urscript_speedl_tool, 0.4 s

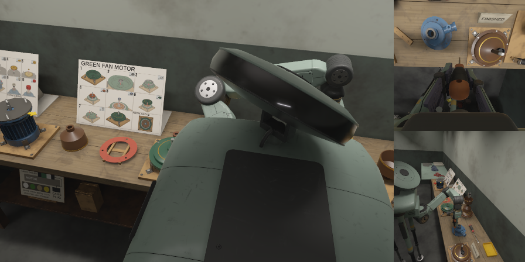R 390 659 741, 0 100 0, 98 0 -19, 30. Base. Camera 934, 0 65 76, 100 -1 0

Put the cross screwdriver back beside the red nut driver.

speedl(in_tool([0.000, 0.000, 0.000, 0.00, 0.00, 0.00]), a=5)
rq_move(209)
set_base([0.009, -0.084, -0.001])
